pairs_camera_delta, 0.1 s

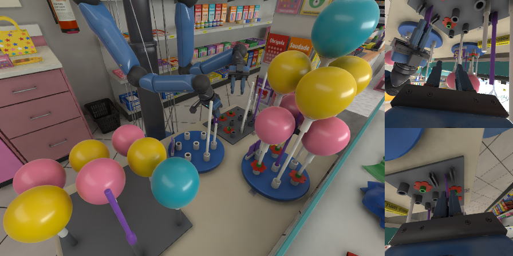R 122 -68 874, 39 49 78, -61 -49 62, 9. L 212 -176 821, -12 95 -29, 99 9 -11, 34. Base. Camera 1314, 1 -79 -62

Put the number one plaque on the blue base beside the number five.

R: grip=-9 | L: position x=+0 y=+0 z=+0 | base forward=+0 left=+0 turn_left=+0.0
